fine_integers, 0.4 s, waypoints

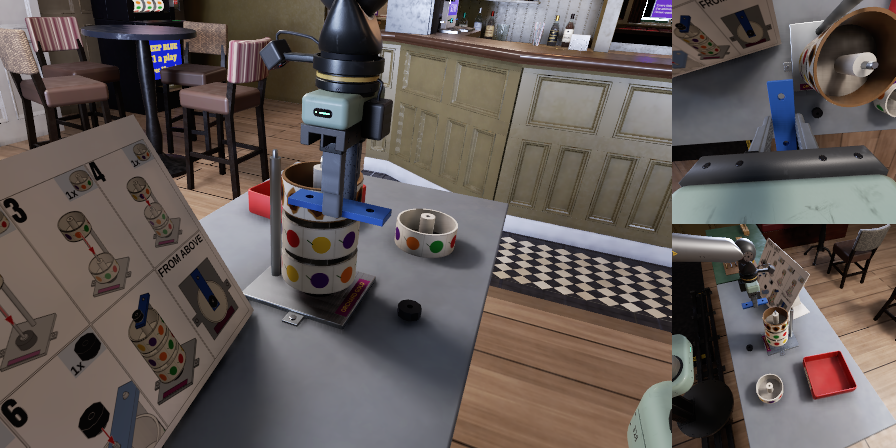R 524 62 205, 0 0 -100, -1 -100 0, 31. Camera 350 503 410, 33 -83 -45, -92 -40 5
52414,6173,20526,-31407,82,-29,3076

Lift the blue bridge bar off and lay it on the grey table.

48866,9662,9307,-31381,70,14,2077
